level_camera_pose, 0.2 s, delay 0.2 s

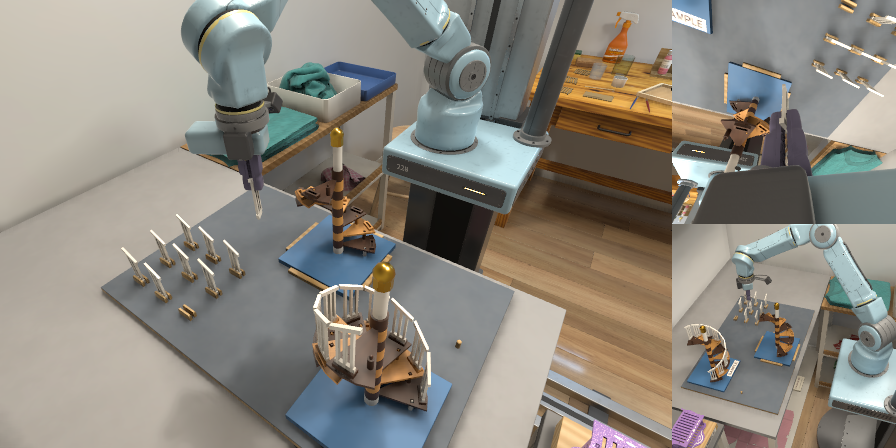R -125 307 476, 1 100 -1, -100 1 7, 3. Base. Camera 566, -1 64 77, 100 1 0
R469577369501600499400501507003 B500500500

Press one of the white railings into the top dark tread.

R480570374502600500412502452000
